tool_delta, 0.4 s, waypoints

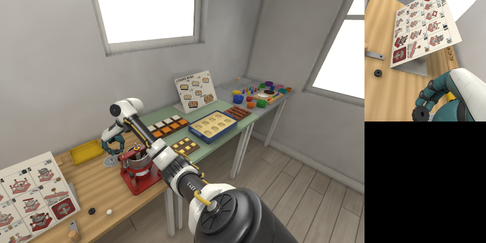R -295 499 506, 1 100 0, -97 0 -24, 20, tips 15 26 124, 25 60 126, 6 61 125, -10 43 56, -22 42 51. Base. Camera 746, 0 56 83, 100 0 0

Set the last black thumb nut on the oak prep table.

R517543516500500568485t501515496i498492497m500494498r500500500l500500500 B500500500
